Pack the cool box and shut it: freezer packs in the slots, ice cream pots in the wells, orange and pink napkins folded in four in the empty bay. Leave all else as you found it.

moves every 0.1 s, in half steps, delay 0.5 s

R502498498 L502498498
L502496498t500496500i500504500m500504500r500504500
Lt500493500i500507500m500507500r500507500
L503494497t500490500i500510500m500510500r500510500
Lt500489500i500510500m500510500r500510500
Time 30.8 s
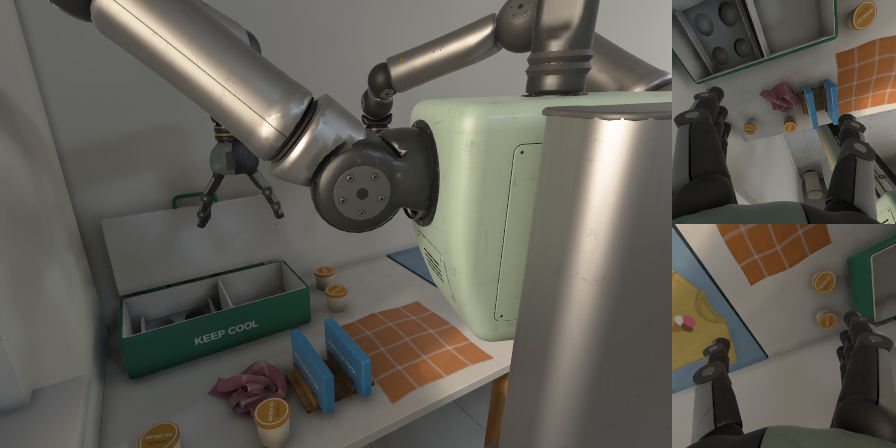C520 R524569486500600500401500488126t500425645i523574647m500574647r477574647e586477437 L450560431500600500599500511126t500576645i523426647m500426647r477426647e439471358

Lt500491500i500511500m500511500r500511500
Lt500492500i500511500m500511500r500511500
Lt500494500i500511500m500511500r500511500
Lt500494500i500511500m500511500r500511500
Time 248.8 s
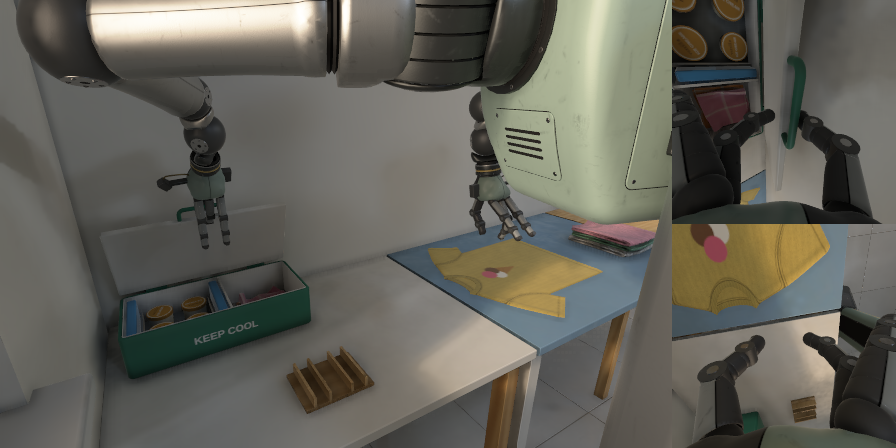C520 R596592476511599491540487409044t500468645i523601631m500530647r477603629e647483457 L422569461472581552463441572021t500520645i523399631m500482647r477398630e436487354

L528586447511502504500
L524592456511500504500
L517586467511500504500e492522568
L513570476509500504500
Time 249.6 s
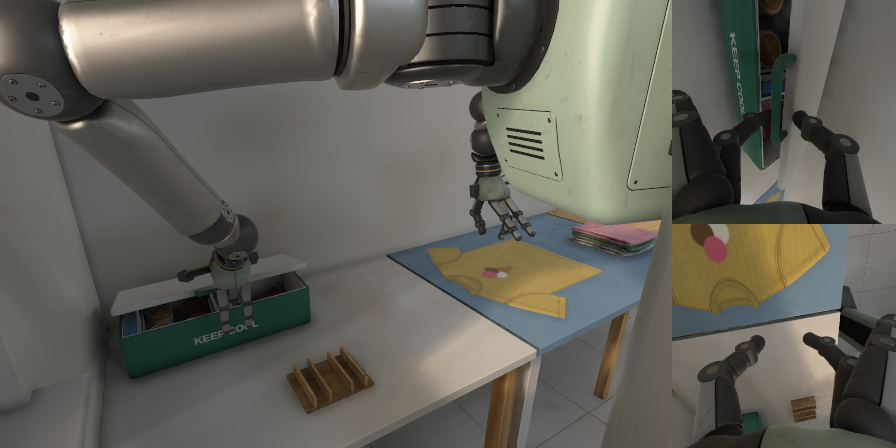C520 R596592476511599491540487409044t500468645i523601631m500530647r477603629e647483457 L437603433467570564468428562020t500519645i523399631m500481647r477398629e438494337

L505522497502500502500m500502499
L504512499502500502500
hold
hold
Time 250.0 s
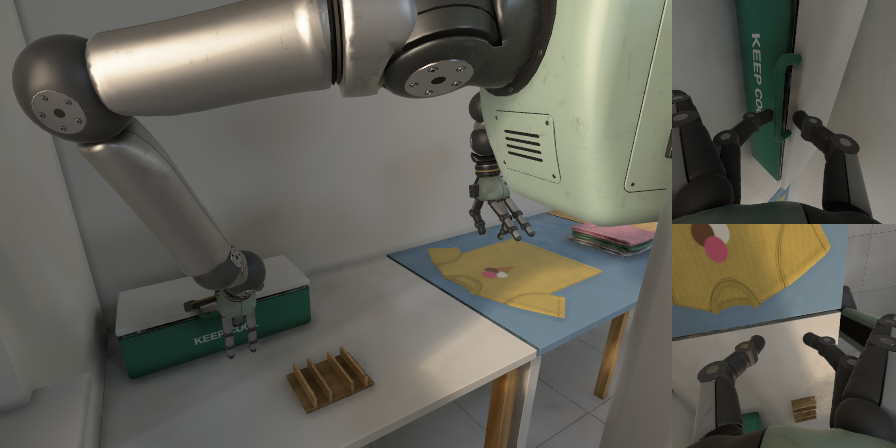C520 R596592477511599491540487409044t500468645i523601631m500530647r477603629e647483457 L438613431465566567470425559020t500519645i523399631m500481647r477398629e437500346

hold
hold
hold
hold
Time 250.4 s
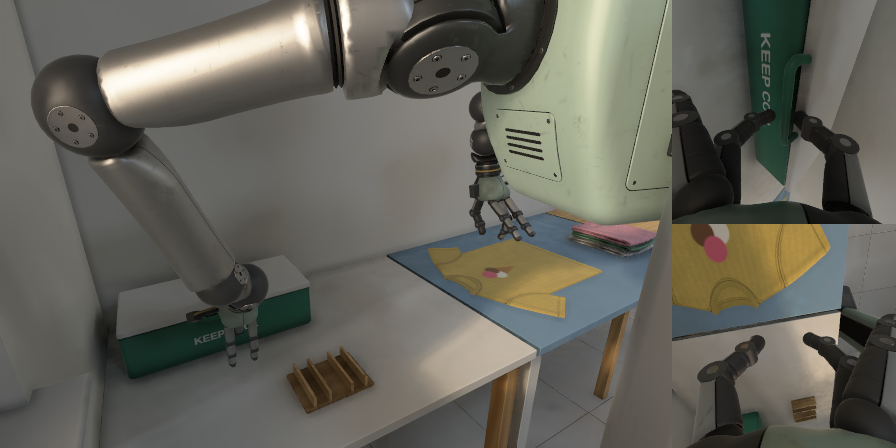C520 R596592477511599491540487409044t500468645i523601631m500530647r477603629e647483457 L438617431465565568471424557019t500519645i523399631m500482646r477398629e438504349

hold
hold
L500498498
hold
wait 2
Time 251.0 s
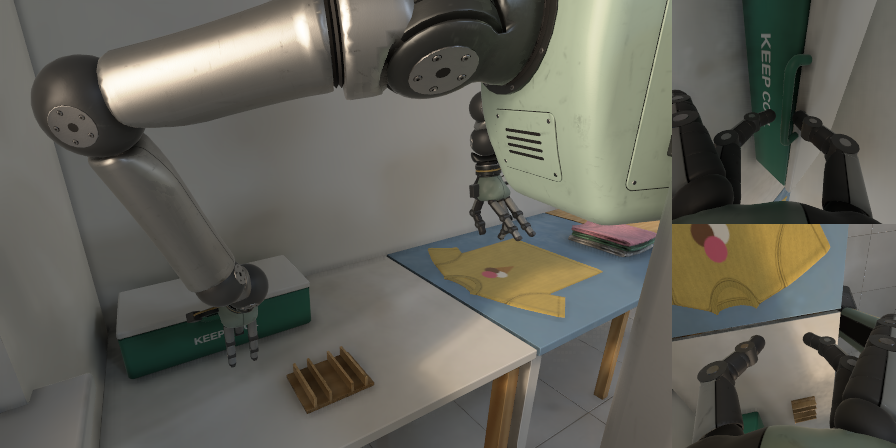C520 R596592476511599491540487409044t500468645i523601631m500530647r477603629e647483457 L438617431465565568471424558019t500519645i523399631m500483646r477398629e438504349

L510488490t500503500m500496500
L522476482498500500500
L530464484495500497500t500503500
L536454493489500494500
L542446505482500490500
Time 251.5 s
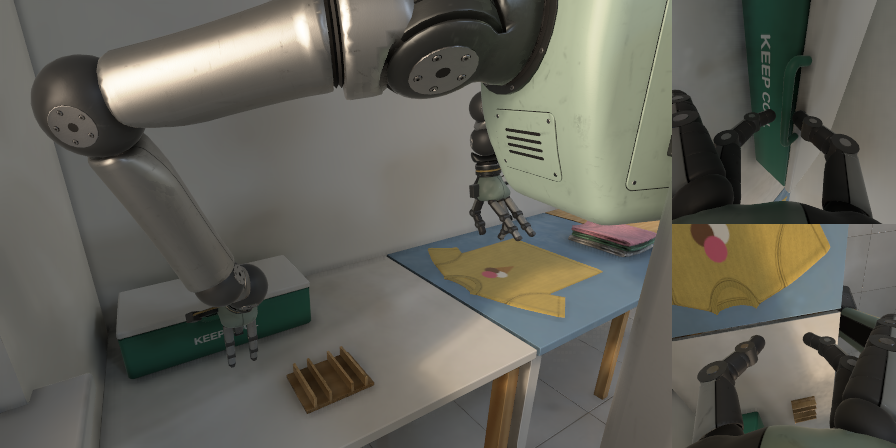C520 R596592476511599491540487409044t500468645i523601631m500530647r477603629e647483457 L438617430465565568471424557019t500519645i523399631m500483646r477398629e438504349

L544442514476500487500
L546442516474500486500
L544442515474500486500
L534448511478500489500
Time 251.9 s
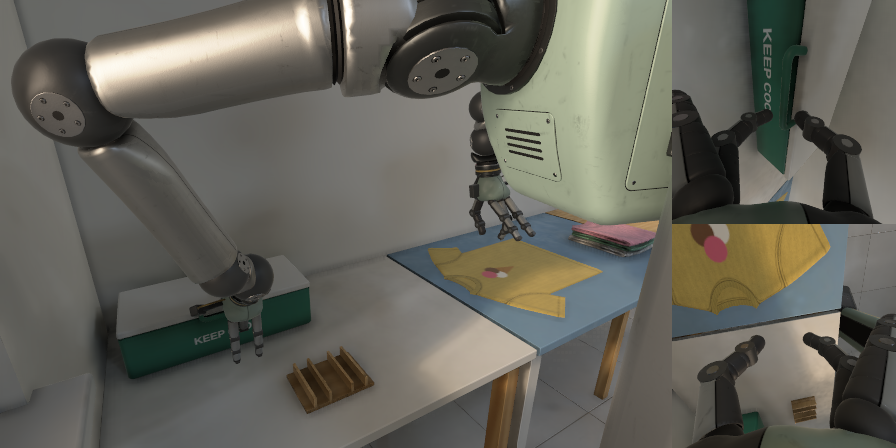C520 R596592476511599491540487409044t500468645i523601631m500530647r477603629e647483457 L442612428466567566469426560025t500522645i523399631m500479646r477398629e437501345

L525460507483500492500
L516476503489500496500
L508490502
hold
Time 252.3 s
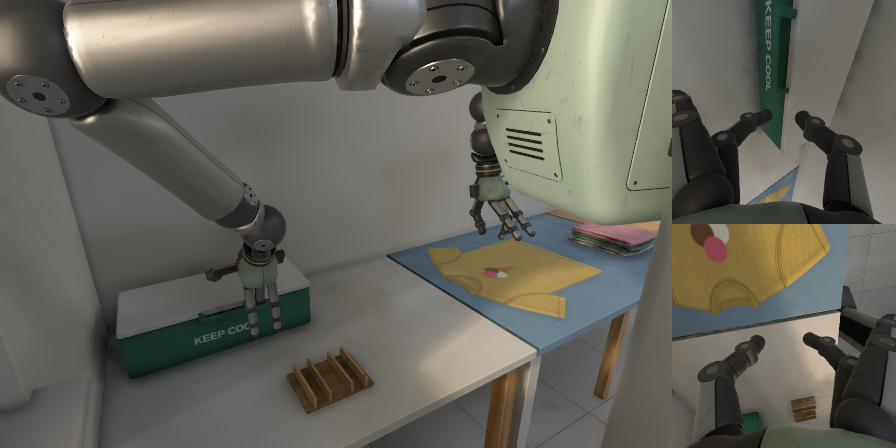C520 R596592476511599491540487409044t500468645i523601631m500530647r477603629e647483457 L452600431473580553463440571026t500522645i523399631m500479646r477398629e437494339

L502498498
hold
hold
hold
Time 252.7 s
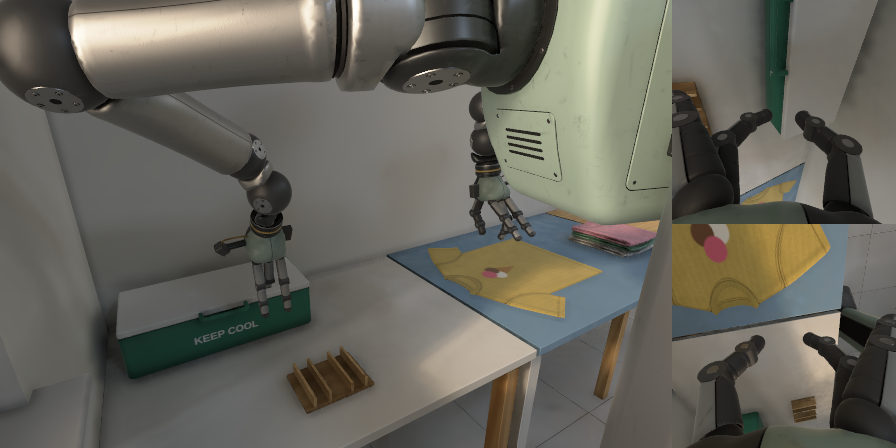C520 R596592476511599491540487409044t500468645i523601631m500530647r477603629e647483457 L457593432477587544461450577026t500522645i523399631m500479646r477398629e437493342

hold
hold
hold
hold
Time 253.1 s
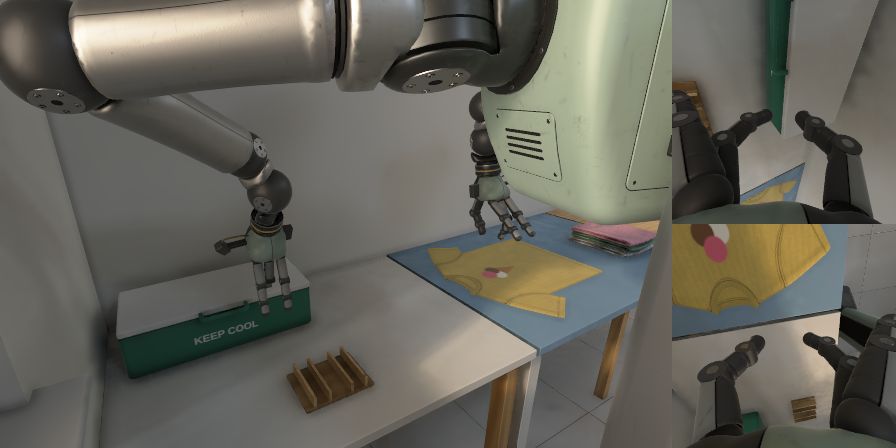C520 R596592476511599491540487409044t500468645i523601631m500530647r477603629e647483457 L457593432477587544461451577026t500522645i523399631m500479646r477398629e437493343

hold
hold
hold
hold
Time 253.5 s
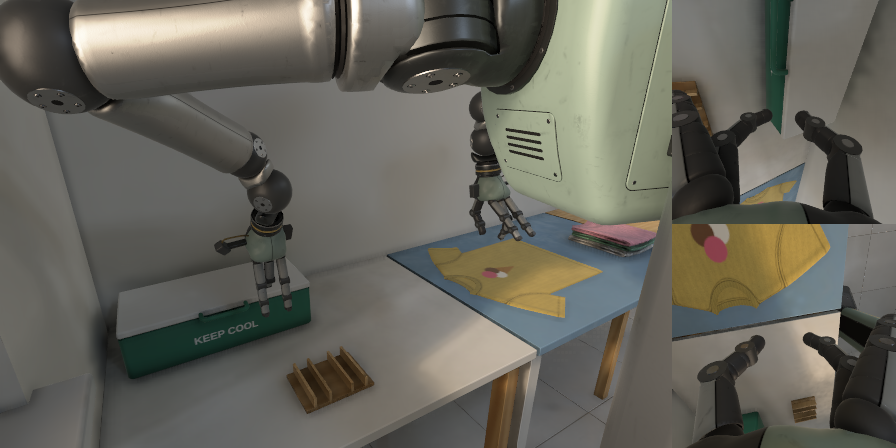C520 R596592476511599491540487409044t500468645i523601631m500530647r477603629e647483457 L457593432477587544461451577026t500522645i523399631m500479646r477398629e437493343

done
